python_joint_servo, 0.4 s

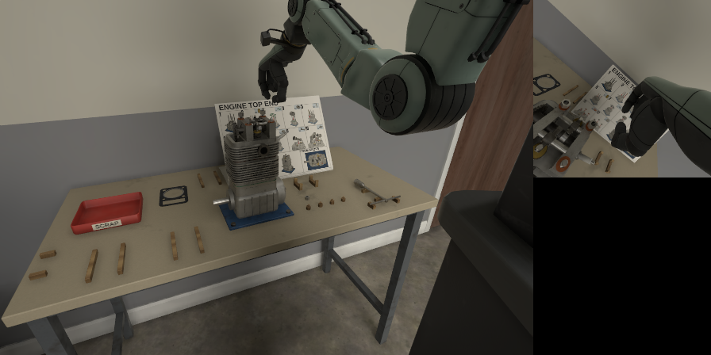R joints -26 10 109 2 -77 -6, 580 267 1066, 10 1 -100, 85 52 9, 12, tips 22 34 129, 23 78 131, 8 52 89, -14 48 79. Torso joints 830. Base. Camera -214 221 1218, 89 7 -45, 8 -100 -1
arm.servo_j([-0.448, 0.177, 1.905, 0.036, -1.348, -0.106])
arm.gripper.move(0.012)
arm.move_thumb(0.022, 0.034, 0.129)
arm.move_index(0.023, 0.078, 0.131)
arm.move_middle(0.008, 0.052, 0.089)
arm.move_ring(-0.014, 0.048, 0.079)
torso.move(0.830)
base.move(0.000, 0.000, 0.000)

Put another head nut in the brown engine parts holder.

arm.servo_j([-0.731, 0.198, 1.890, -0.323, -1.487, 0.451])
arm.move_index(0.023, 0.079, 0.131)
